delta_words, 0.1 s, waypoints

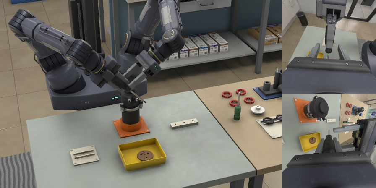R -87 865 1491, 62 74 25, 69 -67 28, 29. L -62 852 1501, -76 58 -31, -38 0 93, 61. Base. Camera 1146, -1 52 85, 100 2 0

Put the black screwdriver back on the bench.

R up 1 away 1 close 10 L left 20 down 15 near 8 tipaway 0 B499500500
